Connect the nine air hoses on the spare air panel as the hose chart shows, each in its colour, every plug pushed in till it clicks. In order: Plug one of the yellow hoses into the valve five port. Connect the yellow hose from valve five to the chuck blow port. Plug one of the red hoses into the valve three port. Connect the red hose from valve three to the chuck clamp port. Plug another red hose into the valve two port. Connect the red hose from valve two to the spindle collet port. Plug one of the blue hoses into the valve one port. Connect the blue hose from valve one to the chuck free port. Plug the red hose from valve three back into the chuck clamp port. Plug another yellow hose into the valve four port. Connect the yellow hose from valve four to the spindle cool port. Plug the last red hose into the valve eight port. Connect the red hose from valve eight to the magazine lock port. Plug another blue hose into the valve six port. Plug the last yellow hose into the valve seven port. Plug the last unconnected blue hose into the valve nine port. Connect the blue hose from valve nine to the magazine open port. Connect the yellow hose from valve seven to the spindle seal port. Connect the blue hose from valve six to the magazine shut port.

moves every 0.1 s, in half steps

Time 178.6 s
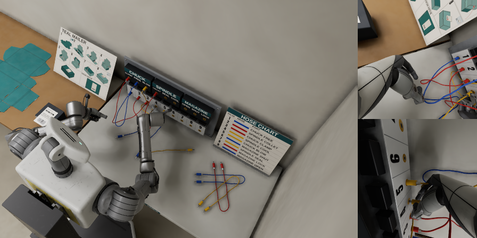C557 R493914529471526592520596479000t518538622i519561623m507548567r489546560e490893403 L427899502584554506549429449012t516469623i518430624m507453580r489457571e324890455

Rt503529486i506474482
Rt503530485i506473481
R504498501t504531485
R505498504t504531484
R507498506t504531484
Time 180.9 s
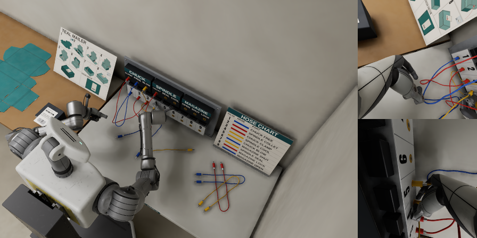C557 R496914532472526592519596479007t517534621i518567623m507548575r489543568e490891406 L427900503584554506549429450012t516469623i518430624m507453580r489457571e325890455

Ri499507501m500500502
Rt499495501m500500505
R501496496r500500501
R508492479i500499500
R511486460t500500501i500498500e514518471
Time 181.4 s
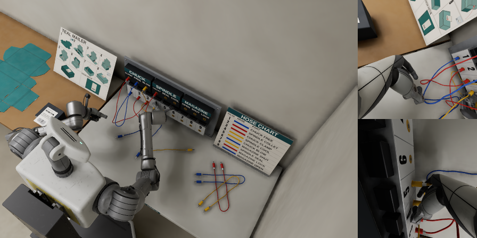C557 R496913531472526592520596479016t516529622i517574624m507547580r489543571e491892405 L427900503584554506549429450012t516469623i518430624m507453580r489457571e324890455

R509484436t500502500i500497500e513528452
R502484418t500503500e507536438
R488484399i500498500e496542424
R478486390501498498500e490544416
R493486384498494493500e503534414
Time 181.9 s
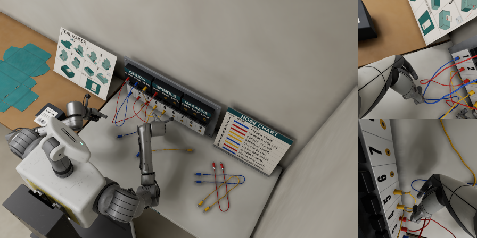C557 R495909509472526592521596479012t516531623i518571624m507547580r489543572e491902387 L427900502584554506549429450012t516469623i518430624m507453580r489457571e324890455

R518484383493488488500e527522416
R548480387493484481500e552510423
R567480392492482477500e561502428
R575478394490480476500e543502435
R577476395490480475500
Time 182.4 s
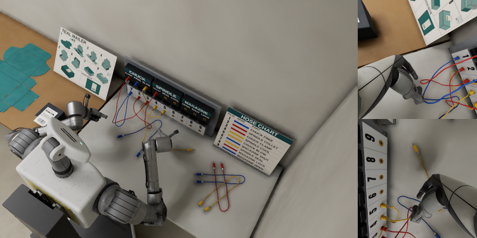C557 R507905480466537586539589477012t516531623i518571624m507547580r489543572e501905367 L427900502584554506549429449012t516469623i518430624m507453580r489457571e324890455

R577478395490480475500
R577478395492482475500
R577478395495482474500e567472408
R577478395495482474500e577458395
R577478395495482474500e570452391
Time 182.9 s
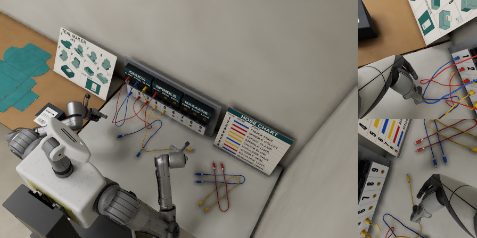C557 R527900453463551578562576480012t516531623i518571624m507547580r489543572e517899343 L427900502584554506549429449012t516469623i518430624m507453580r489457571e324890455

R571478401497482474500e550452395
R555482420497486481500
R538486444498490485500
R521492470
hold
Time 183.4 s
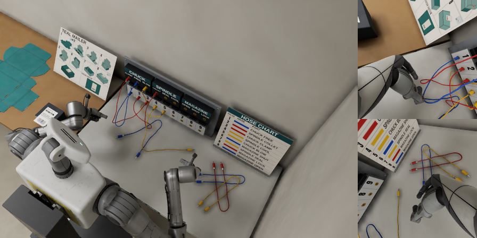C557 R540897435464559572575564486012t516531622i518571624m507547580r489543572e525890324 L427899502584554506549429449012t516469623i518430624m507453580r489457571e324890455

hold
hold
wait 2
R496500499
hold
hold
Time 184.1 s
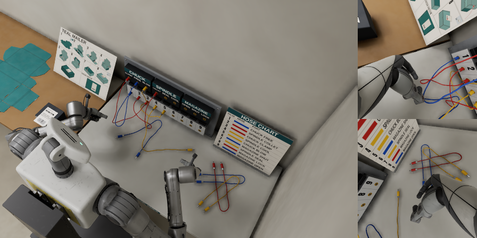C557 R539897435464559572575564486012t516531622i518571624m507547580r489543572e525891324 L427900502584554506549429449012t516469623i518430624m507453580r489457571e325890455

R499498498
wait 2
B500496500
B500483498
B501469497
B501461496
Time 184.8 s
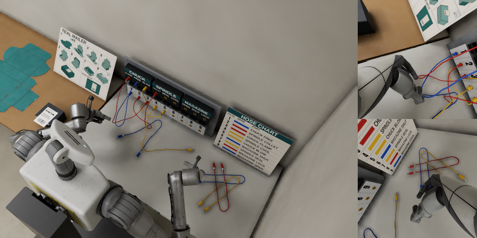C557 R546896430465559572576564485012t516531623i518571624m507547580r489543572e530891320 L435900498584554505549429449012t516469623i518430624m507453580r489457571e330890452

B500465496
B500478498
hold
hold
hold
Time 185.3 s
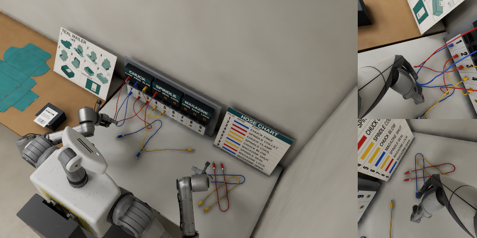C557 R553896426465559573575564485012t516531622i518571624m507547580r489543572e538891314 L442900494584554505549429449012t516469623i518430624m507453580r489457571e339890447

hold
hold
R504500495
hold
hold
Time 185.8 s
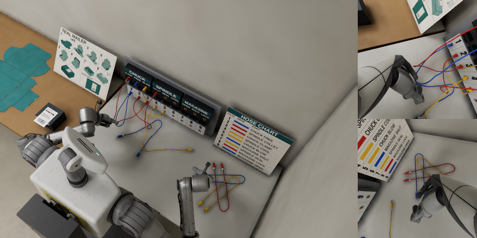C557 R554897425465559573575564485012t516531622i518571624m507547580r489543572e538891314 L443899494584554505549429449012t516469623i518430624m507453580r489457571e340890447

L521502493505506504500
L552502485510512509500
L587504476517518513500
L612508471520522516500e603510549
L623510468524526517500e613504550
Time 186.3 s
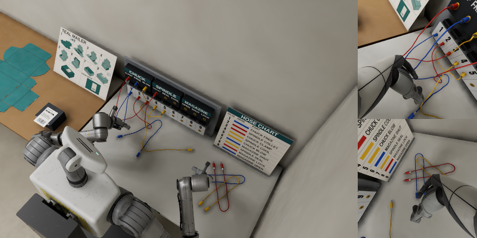C557 R554897425465559573575564485012t516531622i518571624m507547580r489543572e538891314 L462902489578563501547442434012t516469623i518430624m507453580r489457571e355893455

L623510468527526516500e614500544
L624512466527526516500e615498536
L622512465527526514500e612492529
L622512465528526512500e608488522
L621514467526526509500e606486515
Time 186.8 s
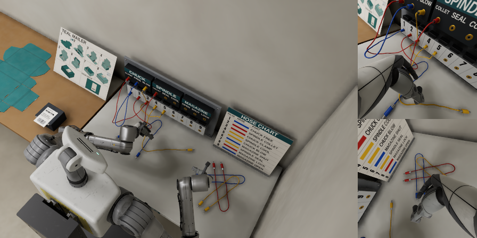C557 R554897425465559573575564485012t516531622i518571624m507547580r489543572e538891314 L495906480569573500535467412012t516469623i518430624m507453580r489457571e384891464

L621516467527526507500e603482510
L619518466529528508500e600478505
L617518466529526506500e598476498
L615522467528524504500e591476492
L603530474522522502500e581480485
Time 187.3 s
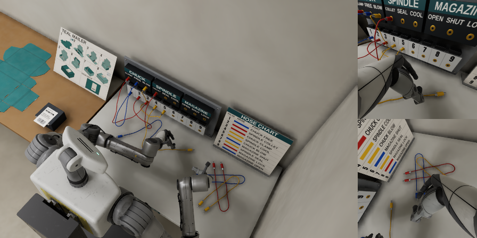C557 R554897425465559573575564485012t516531622i518571624m507547580r489543572e538891314 L527912472564577505515494401012t516469623i518430624m507453580r489457571e411885464

L586540482516516500500e566488479
L558544491509510498500e545496479
L534542497e528500481
L515524500501502498500
L502508501
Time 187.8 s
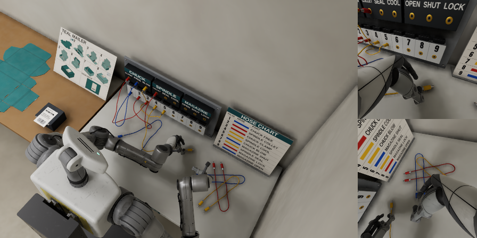C557 R554897425465559573575564485012t516531622i518571624m507547580r489543572e538891314 L539921470564577506508500400012t516469623i518430624m507453580r489457571e422884460

hold
hold
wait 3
L496498501
hold
hold
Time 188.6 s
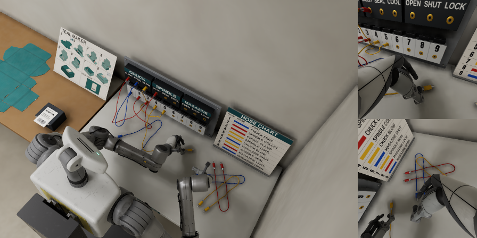C557 R554897425465559573575564485012t516531622i518571624m507547580r489543572e538891314 L538921471564577505508500400012t516469623i518430624m507453580r489457571e422884460

hold
L513512499500502500500
L529526500500506500500
L535534499500506500500
L533536501500506500500
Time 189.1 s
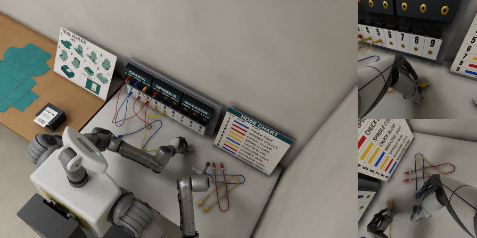C557 R554897425465559573575564485012t516531623i518571624m507547580r489543572e538891314 L545927471564577503505500400012t516469623i518430624m507453580r489457571e426883457

L523532500
L512524501
L504514501e509498496
Le506496502
hold
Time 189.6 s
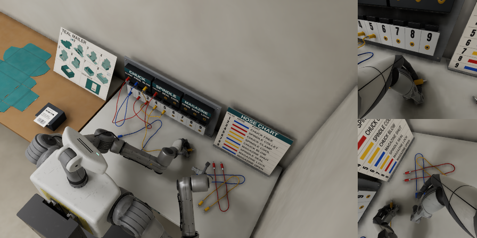C557 R554897425465559573575564485012t516531622i518571624m507547580r489543572e538891314 L547931471564577502504500400011t517469622i518430624m507453580r489457571e429883455

hold
Lt500497500i500504500
Lt501496500i501505500
Lt501496500i501505500
Lt501496500i501505500
Li500505500
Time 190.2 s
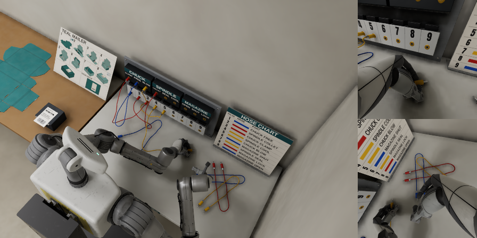C557 R554897425465559573575564485012t516531622i518571624m507547580r489543572e538891314 L548931471564577502504500400004t517465622i519435624m507453580r489457571e430883455

Lt500496501i500505500
Lt500498500i500503499
Lt501492498i502509496m500500497r500500498
Lt501486495i502514493r500500497
Lt502485495i503515492m500500496r500500497
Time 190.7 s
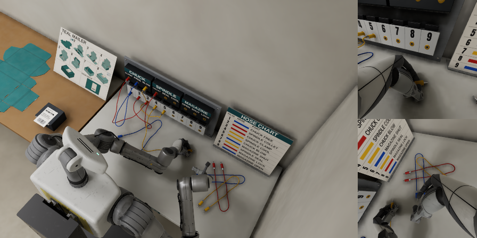C557 R554897425465559573575564485012t516531622i518571624m507547580r489543572e538891314 L548931471564577502504500400001t517463622i519439623m507453578r489457569e430883455

Lt501485495m500500497r500500497
Lt501486495m500500497r500500497
Lt501486495m500500497r500500497
Lt501486495m500500497r500499497
Lt501486495m500500497r500499497
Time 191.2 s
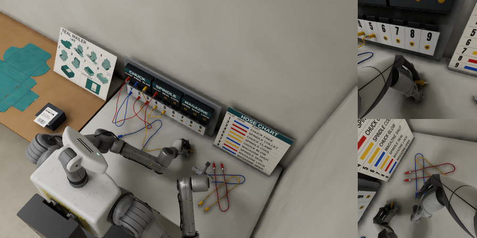C557 R554897425465559573575564485012t516531622i518571624m507547580r489543572e538891314 L548931471564577502504500400000t518462622i522439623m507453573r489456564e430883455

Lt501486495m500500497r500499497
L491490495498498499500t501486495m500500497
L481468486496496499500t501486495m500499497r500499498
L468442479492492498500t501488496i499511494
L455422475486486498500t501486495i499513493m500499499r500498499e477502514
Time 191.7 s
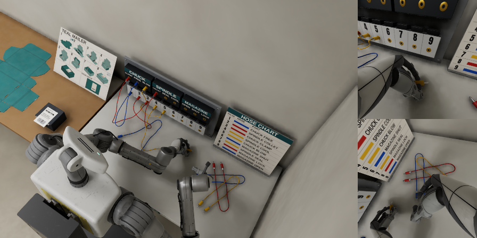C557 R554897425465559573575564485012t516531623i518571624m507547580r489543572e538891314 L544925469565576502507497400001t518463622i521439623m507452568r489455561e427884456

L446410479478480498500t501486495e480502513
L437404489470472496500t501486495i503514493e480506505
L432408500464466494500t501486495e483514495
L428412511461460491500t501486495e486516490
L430420520460458489500t501486495e490518485
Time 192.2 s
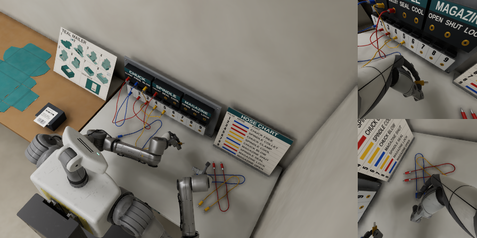C557 R554897425465559573575564485012t516531623i518571624m507547580r489543572e538891314 L528902466569573498530469410001t518463622i522439624m507452568r489453560e420887457

L436426528459458484500t501486495e493516481
L442434538460460481500t501485495
L447440548460460479500t501485495
L454448556461460475500t501486494
L461454566464462471500t501486494e499508487
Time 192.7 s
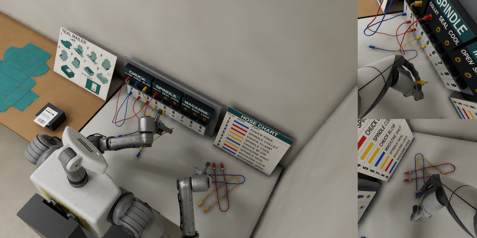C557 R554897425465559573575564485012t516531622i518571624m507547580r489543572e538891314 L515885477581558501548433443001t518462622i522439624m507452568r489453560e418892451

L467460574467462470500t501486494e500504492
L474468580469464469500t501486494e502502494
L488482582476470473500t501486494e504498499
L509502579486480482500t501486494e508490510
L523514568494490490500t501486494e510484517
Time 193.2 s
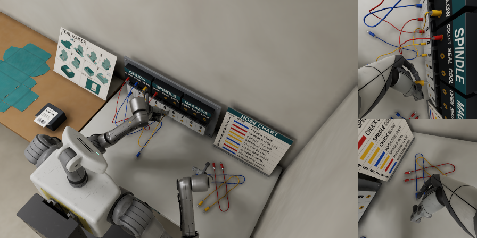C557 R554897425465559573575564485012t516531622i518571624m507547580r489543572e538891314 L512879498591539513541412474001t518462622i522439624m507452568r489453560e419891451

L526520555t501486494e509484519
L517514536t501486494
L506504516t501486494
Lt501486495
Lt500490496i499509495
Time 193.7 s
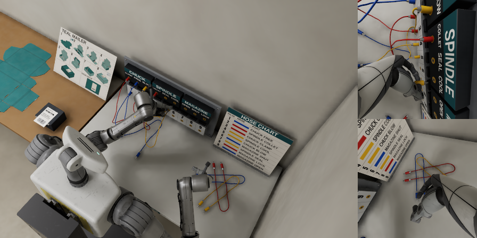C557 R554897425465559573575564485012t516531623i518571624m507547580r489543572e538891314 L516882507592537514540411476001t518462622i522439624m507452568r489453560e420889454

Lt500494498i498506497
L498500499t500494498
Lt500494498
Lt500493498
Lt499493498
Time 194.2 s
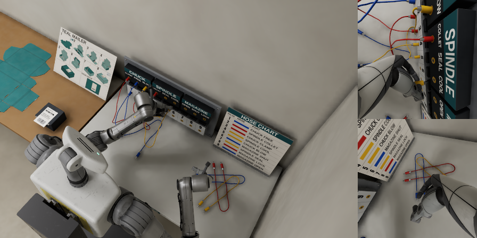C557 R554897425465559573575564485012t516531623i518571624m507547580r489543572e538891314 L516882507592537514540412475002t517463622i519439624m507452568r489453560e420889453

Lt499493498
L498498501499498502500t500490496i502509495
L503496505495494503500t500486494i503514492
L506496510493492504500t500485494
L507496512492490506500t499486495
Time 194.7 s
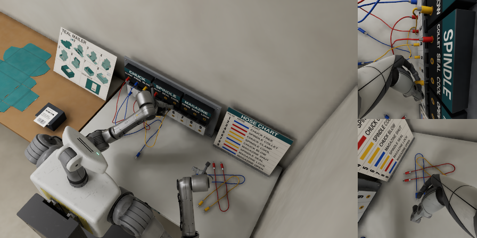C557 R554897425465559573575564485012t516531622i518571624m507547580r489543572e538891314 L517882508590540516543412480001t518463622i522439623m507452568r489453560e423888454

L505496512493492504500t499486495i500513493
L505496512t500486495
L503498511t499486495
L501498511500498500500t499486495
L502498509t499486495
